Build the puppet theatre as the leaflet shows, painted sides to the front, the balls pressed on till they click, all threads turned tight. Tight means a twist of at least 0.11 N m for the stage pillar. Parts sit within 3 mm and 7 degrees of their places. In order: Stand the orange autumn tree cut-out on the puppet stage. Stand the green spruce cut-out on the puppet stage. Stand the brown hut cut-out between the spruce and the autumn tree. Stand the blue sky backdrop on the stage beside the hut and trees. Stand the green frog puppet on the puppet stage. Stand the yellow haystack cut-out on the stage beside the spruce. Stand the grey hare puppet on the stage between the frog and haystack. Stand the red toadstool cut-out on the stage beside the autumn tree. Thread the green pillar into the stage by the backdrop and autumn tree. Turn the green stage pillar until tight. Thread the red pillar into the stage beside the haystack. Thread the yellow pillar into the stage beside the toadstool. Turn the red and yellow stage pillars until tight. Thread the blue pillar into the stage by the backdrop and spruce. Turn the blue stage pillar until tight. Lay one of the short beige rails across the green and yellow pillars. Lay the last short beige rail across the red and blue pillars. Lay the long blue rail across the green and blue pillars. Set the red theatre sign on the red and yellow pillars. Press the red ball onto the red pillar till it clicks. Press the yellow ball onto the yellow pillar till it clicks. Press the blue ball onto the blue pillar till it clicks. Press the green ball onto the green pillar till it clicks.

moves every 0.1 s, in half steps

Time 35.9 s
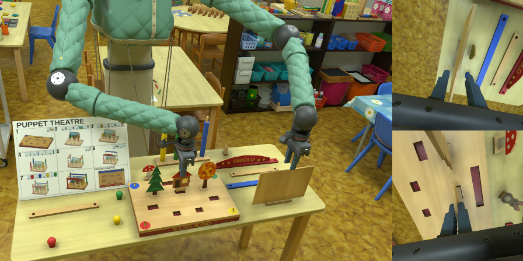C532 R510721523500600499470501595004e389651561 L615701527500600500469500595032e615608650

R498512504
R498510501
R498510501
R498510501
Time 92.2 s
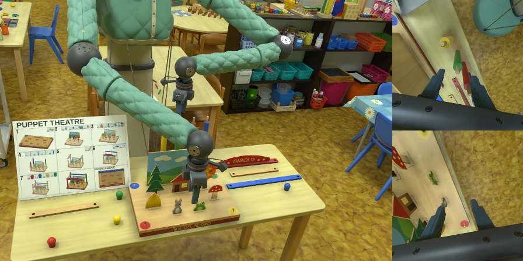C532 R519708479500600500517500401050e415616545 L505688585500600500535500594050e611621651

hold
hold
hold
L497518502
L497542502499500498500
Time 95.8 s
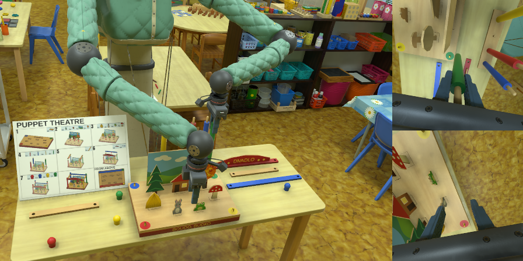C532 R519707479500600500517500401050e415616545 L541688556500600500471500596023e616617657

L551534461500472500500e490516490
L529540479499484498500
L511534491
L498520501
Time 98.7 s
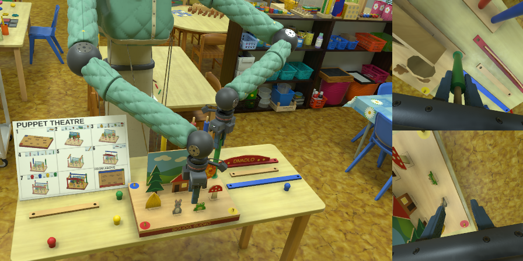C532 R520708479500600500517500401050e415616545 L546702552500600500575500566023e615613653

L497500502502610499500e495482475
L497500502502610499500
L497500502502610499500e495480475
L497500502502610499500
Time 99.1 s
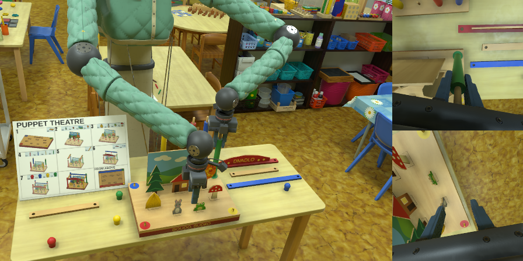C532 R519708479500600500517500401050e415617545 L546702552500600500600500494023e616609651

L498500501502610499500
L498500501502612499500e493482476
L498500501501608497500
L498500501501610497500
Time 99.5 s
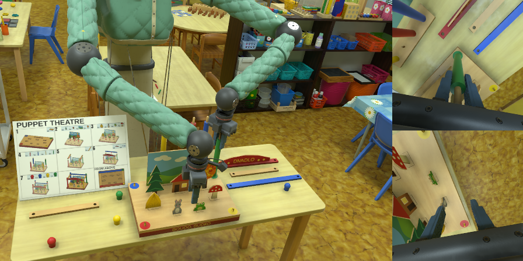C532 R519707479500600500517500401050e415616545 L546702552500600500567500426023e616604649

L498500501499608498500e491486477
L498500501499610498500
L498500501499608498500
L498500501499606498500e491486477
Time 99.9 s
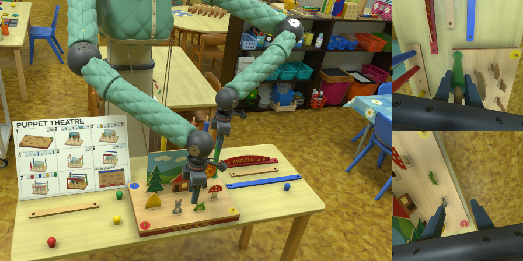C532 R520708479500600500517500401050e415616545 L546702552500600500496500400023e616600647

L498500501499610498500
L498500501499610498500
L498500501499608498500e490484475
L497500499499608498500
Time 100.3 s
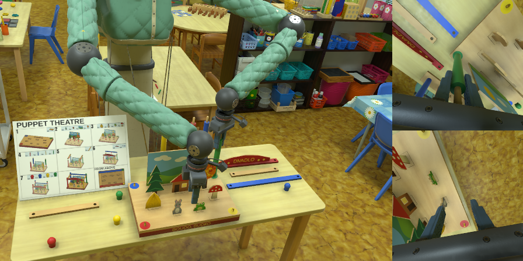C532 R519708479500600500517500401050e415616545 L546702552500600500427500432023e616595644

L497500499499608498500
L497500499499608498500
L497500499499610498500e490488478
L497500499499602498500
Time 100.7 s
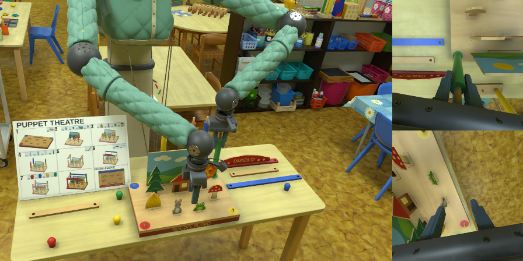C532 R520707479500600500517500401050e415617545 L546702552500600500400500492023e616592642

L497500499499566498500
hold
hold
hold
L497500499499500498511
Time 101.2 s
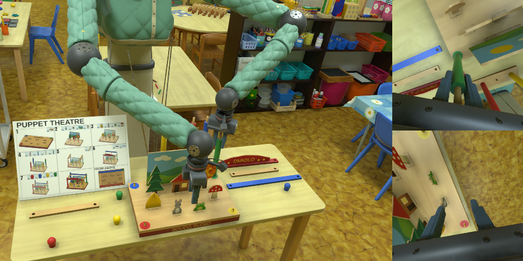C532 R520708479500600500517500401050e415617545 L546702552500600500405500531023e616590642

hold
hold
hold
L498496501500476500500
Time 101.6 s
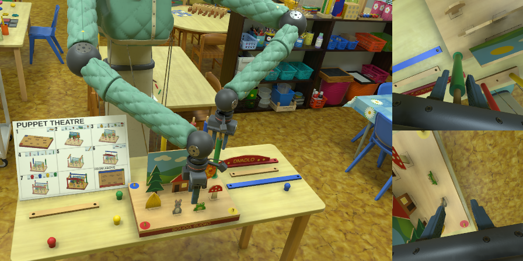C532 R519708479500600500517500401050e415616545 L546703552501600500405501531034e615590641

L498494504500434500500e495514496
L498496504500402500500
L497496502499392498500
L498498501499390498500e495524499
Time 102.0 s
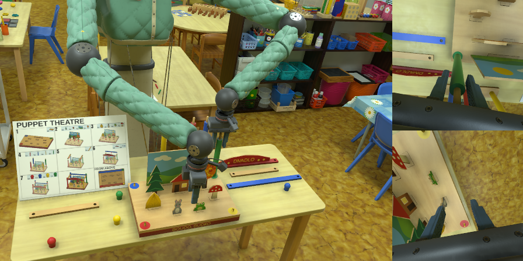C532 R519707479500600500517500401050e414616545 L546703552500600500404501473034e616593643

L497498499497390499500
L498498501500390500500
L497498502500390500500e493528500
L497496502500388500500
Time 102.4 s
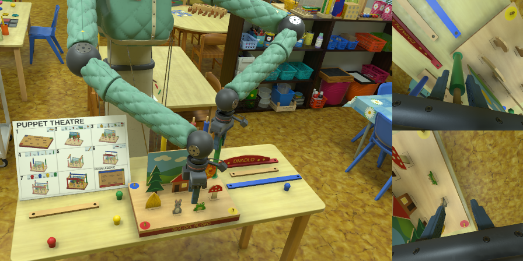C532 R520708479500600500517500401050e415617545 L546703552500600500442500418034e616597645

L497496502499388498500
L498500504500392500500e492526498
L498496501500390500500
L498496501500392500500
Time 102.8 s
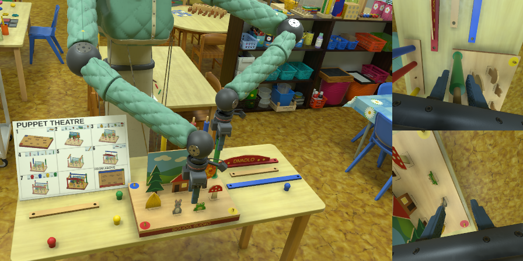C532 R520707479500600500517500401050e415616545 L546703552500600500527500404034e616601647

L497498502499390498500e492528498
L497498502499390498500
L498496501499390498500
L498496501500390500500e491528501
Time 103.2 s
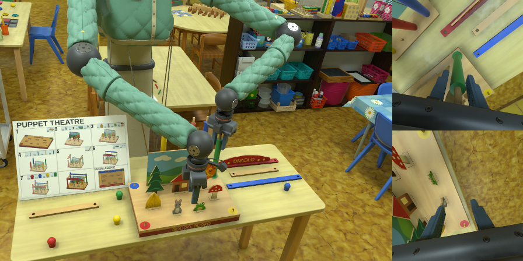C532 R520708479500600500517500401050e415616545 L546703552501600500587499451034e616606649

L497498502500390500500
L497496499498388501500
L497498502498390501500e489532502
L499498503499390498500
